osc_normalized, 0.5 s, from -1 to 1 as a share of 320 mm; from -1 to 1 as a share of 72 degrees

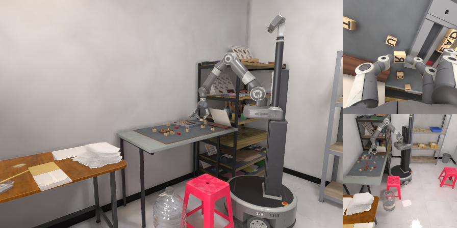R 573 -126 104, 5 -1 -100, 98 -18 5, 28, tips 0 -27 176, 30 113 166, 0 24 178, -30 109 168. Base. Camera 96 1887 491, 37 -91 -17, -93 -37 -1

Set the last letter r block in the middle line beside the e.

[0.381, -0.116, -0.024, -0.003, 0.001, -0.168, 0.82, 0.000, 0.000, 0.000, 0.000, 0.000, 0.000, 0.000, 0.000, 0.000, 0.000, 0.000, 0.000, 0.000, 0.000, 0.000]
